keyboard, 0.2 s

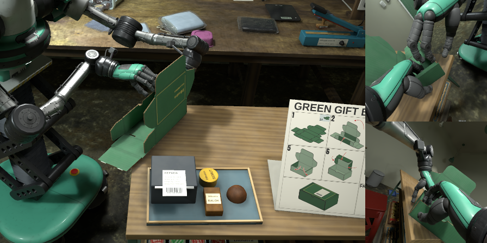R -63 748 1069, 65 74 -18, 71 -67 -20, 41, tips 15 14 124, 20 61 123, 4 80 126, -12 80 122, -28 82 109. L 6 792 1046, -2 100 -2, 61 3 79, 19, tips 15 -30 125, 21 -64 125, 4 -64 126, -13 -60 122, -27 -60 109. Base. Camera 1639, 4 64 77, 100 -6 0

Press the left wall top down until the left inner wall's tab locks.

R> z2 index 0 7 2 L> z4 index 0 2 0 ring 0 -1 0 little 0 -3 0
